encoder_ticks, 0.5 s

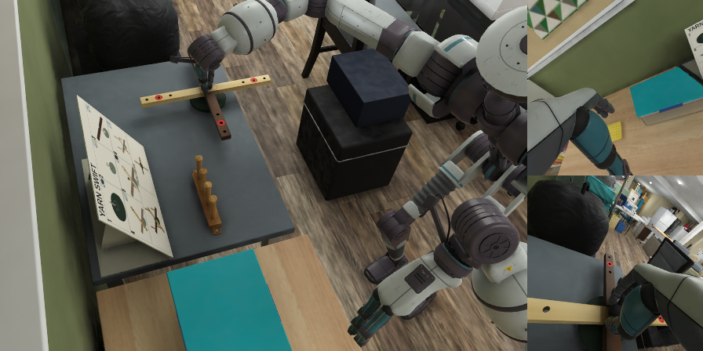R joints 148 81 -120 91 68 -112 134, 577 -747 80, -1 0 -100, -62 -78 1, 26, tips 21 34 153, 34 79 155, 9 83 154. L joints 110 41 -37 105 57 -111 41, 765 234 345, 0 0 -100, -100 0 0, 119, tips 22 14 152, 30 -130 154, 6 -130 154. Torso joints 332. Base. Camera 1218 364 1210, -40 -47 -78, -82 57 8
3730,2967,686,3087,2820,776,3576,26,21,34,153,34,79,155,9,83,154,3300,2513,1627,3247,2699,790,2514,119,22,14,152,30,-130,154,6,-130,154,332,0,0,2048

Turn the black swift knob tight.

3788,2891,572,2957,3028,737,3852,6,24,61,144,31,67,150,9,69,149,3303,2512,1628,3246,2700,788,2514,119,22,14,152,30,-130,154,6,-130,154,330,0,0,2048
